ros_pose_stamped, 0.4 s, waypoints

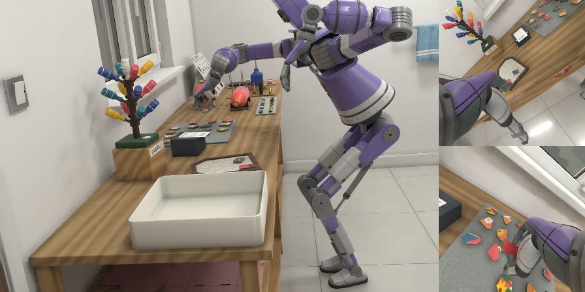R 561 -97 117, -9 3 -100, 93 -35 -9, 14, tips 17 26 107, 17 66 108, 6 45 63, -10 43 56. L 232 412 285, -27 18 -94, -94 16 30, 96, tips 15 12 123, 21 -106 124, 4 -106 125, -12 -107 122. Base. Camera 626 2075 560, -5 -96 -27, -99 8 -11
right_pose: {position: {x: 0.5612, y: -0.0970, z: 0.1173}, orientation: {x: -0.820, y: -0.570, z: 0.028, w: 0.038}}
right_gripper: {position: 0.0144}
right_thumb: {thumb_x: 0.0173, thumb_y: 0.0257, thumb_z: 0.1073}
right_index: {index_x: 0.0175, index_y: 0.0656, index_z: 0.1083}
right_middle: {middle_x: 0.0062, middle_y: 0.0447, middle_z: 0.0629}
right_ring: {ring_x: -0.0103, ring_y: 0.0434, ring_z: 0.0557}
left_pose: {position: {x: 0.2317, y: 0.4125, z: 0.2849}, orientation: {x: 0.626, y: -0.762, z: -0.160, w: 0.047}}
left_gripper: {position: 0.0960}
left_thumb: {thumb_x: 0.0151, thumb_y: 0.0120, thumb_z: 0.1231}
left_index: {index_x: 0.0211, index_y: -0.1057, index_z: 0.1242}
left_middle: {middle_x: 0.0040, middle_y: -0.1062, middle_z: 0.1253}
left_ring: {ring_x: -0.0125, ring_y: -0.1069, ring_z: 0.1215}
base: {forward: 0.0000, left: 0.0000, turn_left: 0.000}

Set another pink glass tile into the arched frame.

right_pose: {position: {x: 0.5610, y: -0.0971, z: 0.1176}, orientation: {x: -0.820, y: -0.570, z: 0.028, w: 0.037}}
right_gripper: {position: 0.0000}
right_thumb: {thumb_x: 0.0168, thumb_y: 0.0347, thumb_z: 0.1024}
right_index: {index_x: 0.0197, index_y: 0.0548, index_z: 0.1037}
right_ring: {ring_x: -0.0103, ring_y: 0.0435, ring_z: 0.0556}
left_pose: {position: {x: 0.2317, y: 0.4122, z: 0.2850}, orientation: {x: 0.626, y: -0.762, z: -0.159, w: 0.047}}
base: {forward: 0.0045, left: 0.0623, turn_left: -0.040}
